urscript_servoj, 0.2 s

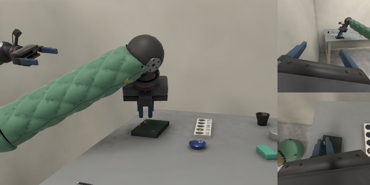R joints 7 18 23 102 50 -102 117, 675 -491 860, 32 48 -82, 82 -58 -1, 14. L joints -9 20 -16 128 70 -40 117, 574 38 988, 54 -84 -7, -82 -50 -26, 110. Torso joints 811. Camera 207 -1166 1093, 54 81 -21, 83 -56 -3
servoj([0.1167, 0.3177, 0.4007, 1.7774, 0.8710, -1.7744, 2.0482]) # right
rq_move(223) # right
servoj([-0.1533, 0.3486, -0.2817, 2.2301, 1.2280, -0.6947, 2.0444]) # left
rq_move(0) # left
set_torso([0.811])

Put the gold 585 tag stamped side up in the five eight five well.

servoj([0.1117, 0.3135, 0.3984, 1.7622, 0.8661, -1.7582, 2.0343]) # right
